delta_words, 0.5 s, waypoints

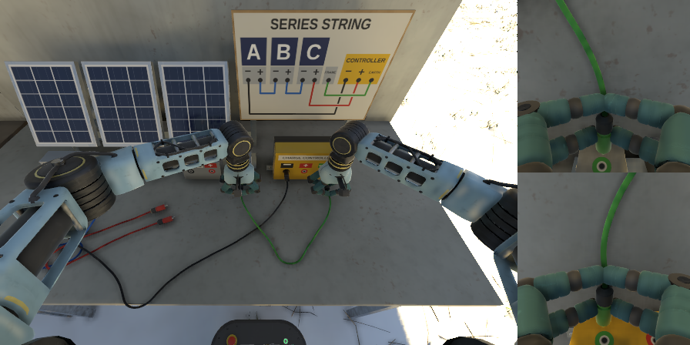R 212 551 368, 0 100 -1, -100 0 -2, 0, tips 19 -5 107, 19 5 106, -19 12 107, -19 -12 107. L -55 552 371, 0 100 1, -100 0 -2, 0, tips 19 5 106, 19 -4 106, -19 -12 107, -19 12 108. Base. Head 0 51. Camera 1460, 0 78 63, 100 0 0

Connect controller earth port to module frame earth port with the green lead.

R left 2 down 1 away 24 ccw 1t500515485i500479475m500476473r500523475 L right 1 away 21 ccw 1t500485485i500521476m500524474r500476473 B500500500
